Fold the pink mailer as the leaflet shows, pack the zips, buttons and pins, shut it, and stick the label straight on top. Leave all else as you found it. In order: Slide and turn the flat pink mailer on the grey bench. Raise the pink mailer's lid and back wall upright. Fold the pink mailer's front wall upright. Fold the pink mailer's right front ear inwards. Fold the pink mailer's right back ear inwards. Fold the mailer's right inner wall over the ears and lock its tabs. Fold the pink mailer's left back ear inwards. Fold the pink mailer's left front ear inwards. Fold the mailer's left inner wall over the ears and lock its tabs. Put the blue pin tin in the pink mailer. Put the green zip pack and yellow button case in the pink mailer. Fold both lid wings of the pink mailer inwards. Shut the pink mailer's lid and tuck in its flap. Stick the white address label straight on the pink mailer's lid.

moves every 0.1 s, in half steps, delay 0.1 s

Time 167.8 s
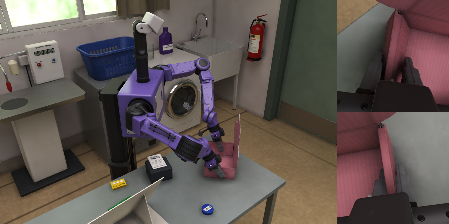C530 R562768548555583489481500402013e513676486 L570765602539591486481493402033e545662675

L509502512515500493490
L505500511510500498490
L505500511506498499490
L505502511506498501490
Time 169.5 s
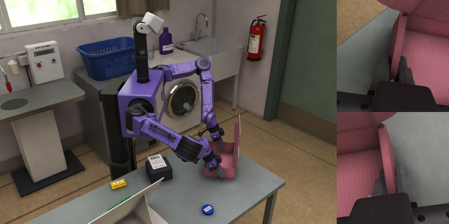C530 R562768548556583490482500402013e513676486 L571763604541590490481498402015e545660674

L504502501506500501507
L504502501
hold
L502506502501500496500
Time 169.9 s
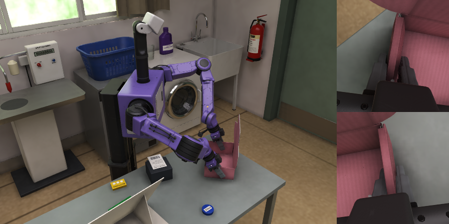C530 R562768548556582490482500402013e513676486 L571764604541591492481500402022e545660673

L500514502499500488500
L502520502496500480500
L506522501494500475500
L510518500495500477500
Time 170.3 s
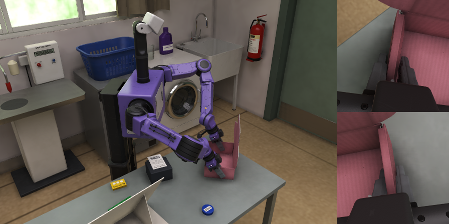C530 R562768548556582490482500402013e513676486 L571765604547588491481500402022e545662673

hold
hold
hold
hold
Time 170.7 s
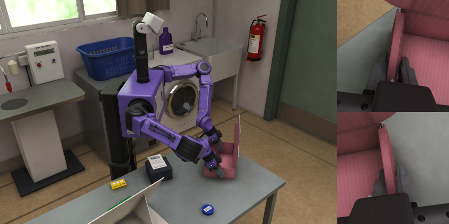C530 R562768548556582490482500402013e513676486 L571766604555583489481499402023e545665673

L505506503502498500500
L505504503502498500490
L505504503502498500490
L504504501502500500491
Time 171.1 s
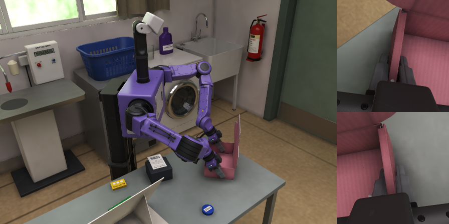C530 R562768548556582490482500402013e513676486 L572766604555583489482499402017e545666673

L504504499502500500492
L504504499502500500493
L503504497502500502493
L503504497500500502494
